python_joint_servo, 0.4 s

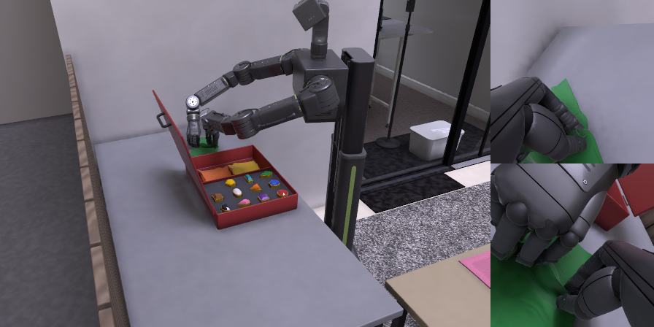R joints 71 34 -96 57 127 -58 -86, 565 -177 13, 0 1 -100, -1 100 1, 0, tips 13 28 105, 14 42 105, 3 40 105, -11 38 102, -24 40 92. L joints 68 -3 -97 60 95 -41 -35, 478 -176 13, 0 -1 -100, -2 100 -1, 2, tips 9 -25 105, 15 -38 104, 4 -41 105, -11 -39 103, -23 -40 92. Torso joints 733. Base. Camera 423 1612 951, -4 -86 -51, -100 6 -2
right.servo_j([1.233, 0.598, -1.673, 0.990, 2.217, -1.016, -1.507])
right.gripper.move(0.000)
right.move_thumb(0.013, 0.028, 0.105)
right.move_index(0.014, 0.042, 0.105)
right.move_middle(0.003, 0.040, 0.105)
right.move_ring(-0.011, 0.038, 0.102)
right.move_little(-0.024, 0.040, 0.092)
left.servo_j([1.185, -0.046, -1.697, 1.045, 1.656, -0.707, -0.611])
left.gripper.move(0.002)
left.move_thumb(0.009, -0.025, 0.105)
left.move_index(0.015, -0.038, 0.104)
left.move_middle(0.004, -0.041, 0.105)
left.move_ring(-0.011, -0.039, 0.103)
left.move_little(-0.023, -0.040, 0.092)
torso.move(0.733)
base.move(0.000, 0.000, 0.000)

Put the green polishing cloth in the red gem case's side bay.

right.servo_j([1.247, 0.624, -1.672, 1.035, 2.207, -1.005, -1.490])
right.move_thumb(0.015, 0.049, 0.097)
right.move_index(0.016, 0.029, 0.100)
right.move_middle(0.004, 0.034, 0.102)
right.move_ring(-0.011, 0.039, 0.102)
right.move_little(-0.023, 0.040, 0.092)
left.servo_j([1.195, -0.035, -1.685, 1.074, 1.640, -0.720, -0.585])
left.gripper.move(0.000)
left.move_thumb(0.015, -0.046, 0.098)
left.move_index(0.017, -0.029, 0.100)
left.move_middle(0.004, -0.037, 0.103)
left.move_ring(-0.011, -0.039, 0.102)
